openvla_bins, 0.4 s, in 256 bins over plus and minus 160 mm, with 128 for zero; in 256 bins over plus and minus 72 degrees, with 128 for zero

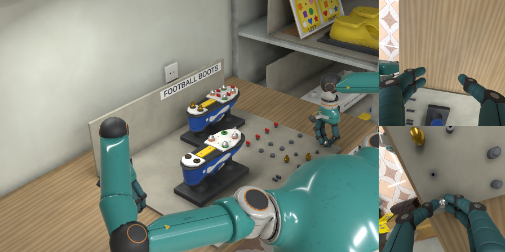R 494 56 1926, 7 86 50, -51 -41 76, 9, tips 0 -14 145, 12 12 146, -12 13 147. L -172 214 1441, 6 86 51, -81 -25 52, 62, tips 0 40 145, 12 -39 146, -12 -39 147. Base. Camera 1076, -5 -86 -50

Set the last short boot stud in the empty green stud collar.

127 118 122 128 128 128 0 128 128 128 128 128 128 128 128 128 128 128 128 128 128 128 127 128 128 128 128 128 128 128 128 128 128 128 128
